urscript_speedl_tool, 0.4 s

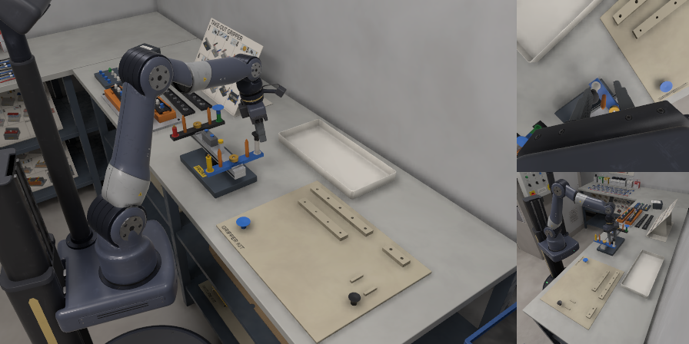R -16 774 1256, 15 99 4, 21 1 -98, 41. Camera 972, -2 59 81, 100 3 0

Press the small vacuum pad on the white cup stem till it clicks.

speedl(in_tool([-0.008, 0.004, 0.035, 0.00, 0.00, 0.00]), a=5)
rq_move(159)
